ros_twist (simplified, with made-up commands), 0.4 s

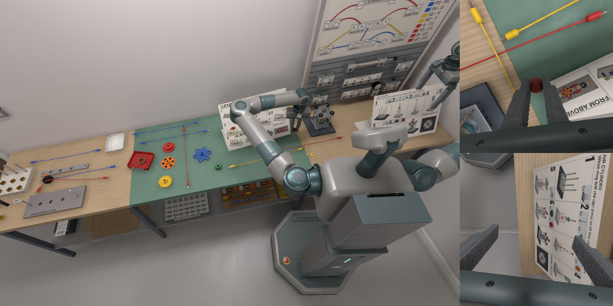R 487 -464 345, 0 0 -100, 100 1 0, 128. L 542 132 94, 0 0 -100, 6 100 0, 21. Base. Camera -381 449 1192, 58 6 -82, -1 -100 -8

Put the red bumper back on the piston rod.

right_twist: {linear: {x: 0.000, y: -0.001, z: 0.000}, angular: {x: 0.00, y: 0.00, z: 0.00}}
right_gripper: {position: 0.128}
left_twist: {linear: {x: 0.100, y: -0.207, z: 0.152}, angular: {x: 0.00, y: 0.00, z: 0.26}}
left_gripper: {position: 0.000}
cmd_vel: {linear: {x: 0.000, y: 0.000}, angular: {z: 0.000}}
